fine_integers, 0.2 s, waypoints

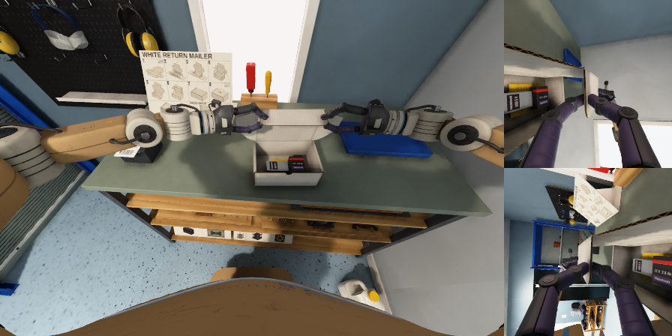R 514 -216 232, 34 92 -17, 3 -19 -98, 0, tips 0 -5 144, 0 8 147. L 515 -35 231, 33 -93 -17, -2 -19 98, 0, tips 0 6 144, 0 -7 147. Base. Head 0 52. Camera 96 -1 531, 62 0 -79, 0 -100 0
51421,-21607,23168,-17356,2246,-3304,0,0,-490,14395,0,764,14661,51545,-3480,23071,17410,2221,3133,0,0,602,14417,0,-657,14663,0,0,0,-3,9014

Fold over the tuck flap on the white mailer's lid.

51484,-21723,24139,-17133,3486,-2269,0,0,1706,13093,0,-3043,11863,51514,-3389,23958,17176,3386,2190,0,0,-1509,13206,0,3138,11867,-1,3,-2,-1,9010
